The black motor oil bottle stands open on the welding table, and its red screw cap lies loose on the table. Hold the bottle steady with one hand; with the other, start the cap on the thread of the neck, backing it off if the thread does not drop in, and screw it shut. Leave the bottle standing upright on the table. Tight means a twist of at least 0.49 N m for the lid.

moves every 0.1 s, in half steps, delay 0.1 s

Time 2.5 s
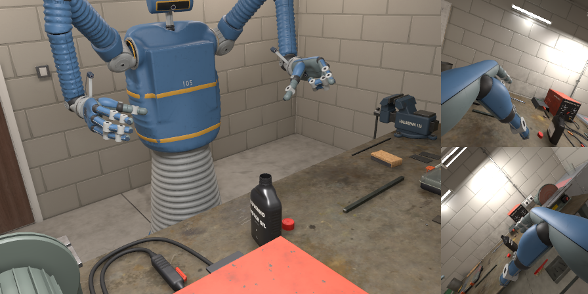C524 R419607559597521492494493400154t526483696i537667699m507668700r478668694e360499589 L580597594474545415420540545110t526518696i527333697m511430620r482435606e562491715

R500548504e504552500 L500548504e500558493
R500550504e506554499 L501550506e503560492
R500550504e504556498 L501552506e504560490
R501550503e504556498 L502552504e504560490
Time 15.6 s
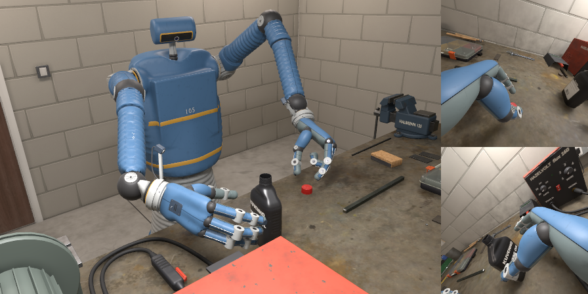C524 R509645466587534536538500408142t526491698i537659700m507659700r478660694e414584569 L572660549461572442417500556030t526464698i527386700m511430619r482435606e551539685

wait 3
Lt500501501i500497501m500500502
Lt500512503i501488502m499502515
Lt500529503i506467502m497481550
Lt500544499i512457499m496434572
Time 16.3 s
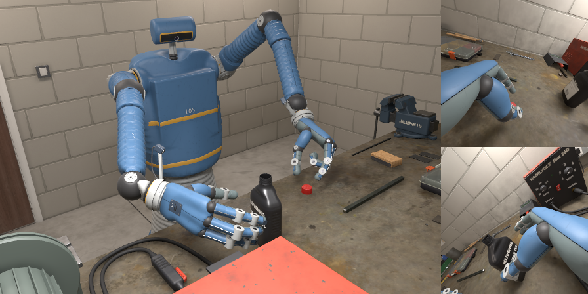C524 R509645466587534536538500408142t526491698i537659700m507659700r478660694e414584569 L572660549461572442417500556042t526472700i528377702m510432630r482435606e551539685

Lt501535497i512464496m498415559
Lt500524496i508482497m503434525
Lt500511497i504492498m504467502
Lm503482499
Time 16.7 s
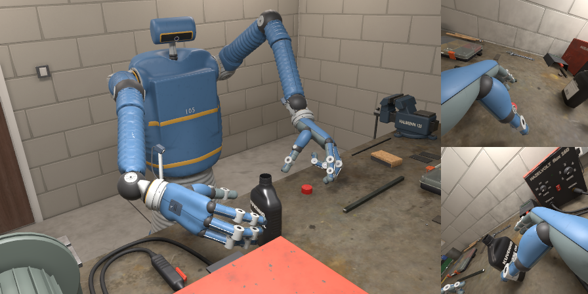C524 R509645466587534536538500408142t526491698i537659700m507659700r478660694e414584569 L572660549461572442417500556144t527512698i540335699m508350700r482435606e551539685

L499496502
Lt500491502i500503501m500507501
L499496502500504496500t500482502i500511500m500513500
L501494503501508491500t500483501m500512500
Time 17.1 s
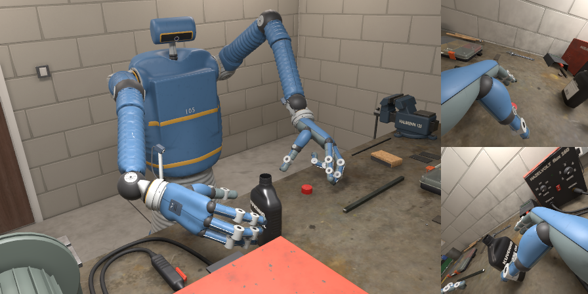C524 R509645466587534536538500408142t526491698i537659700m507659700r478660694e414584569 L572660549461572442417500556154t526516697i542336700m511336699r482435606e551539685

L501490503501514484500t500489500i500508499m500512500
L501486503501518479500t500489499i500510499m500512500
L501484503502520478500t500487500i500512500m500512500
L500484504501522477500t500487500i500512500m500512500
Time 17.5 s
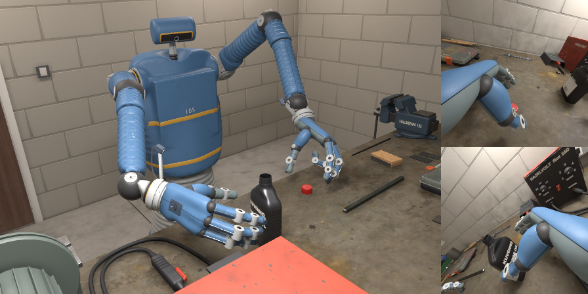C524 R509645466587534536538500408142t526491698i537659700m507659700r478660694e414584569 L572660549463575445421506561118t526496698i542350700m511354699r482435606e551539685

L501484506501522477500t500488500i500513500m500512500
L501486506501522477500t500490500i500512500m500512500
L501486503501522477500t500492500i500512500m500505500
L501486503503522476500t500498500i500505500m500505500
